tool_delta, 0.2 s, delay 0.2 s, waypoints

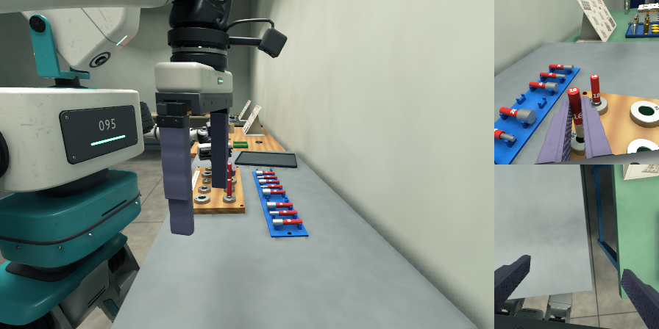R -55 141 311, 0 100 0, -19 0 -98, 128. L -57 276 821, 45 34 -82, -88 0 -48, 14. Base. Camera 367, 1 29 96, 100 -2 0

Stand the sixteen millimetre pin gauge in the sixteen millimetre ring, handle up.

R501499500 L496498500500500500494 B500500500
